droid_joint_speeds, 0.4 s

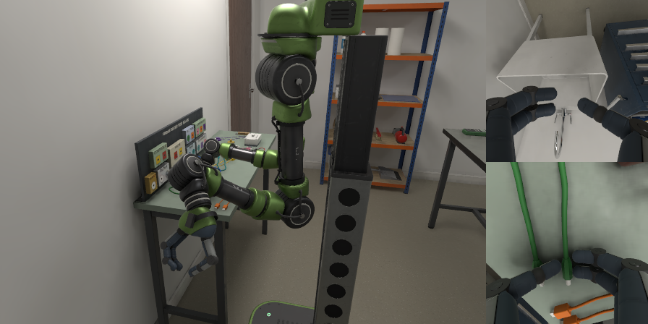R joints -1 -4 102 39 -82 115, 463 -139 860, -2 5 -100, -40 -92 -3, 13, tips 0 -16 129, 12 15 130, -12 14 130. L joints 36 -13 137 -60 -115 -65, 252 519 1051, 13 59 -80, -98 21 -1, 26, tips 0 22 129, 12 -21 130, -12 -21 130. Torso joints 703. Base. Camera -19 1026 1544, 23 -90 -37, -97 -25 0

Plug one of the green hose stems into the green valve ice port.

[0.00, 0.00, 0.06, -0.01, -0.04, 0.04, 0.95, 0.000, 0.009, -0.007, 0.000, -0.007, -0.004, 0.000, -0.008, -0.004, 0.00, 0.00, 0.00, 0.00, 0.00, 0.00, 0.79, 0.000, 0.000, 0.000, 0.000, 0.000, 0.000, 0.000, 0.000, 0.000, 0.000, 0.000, 0.000, 0.000]
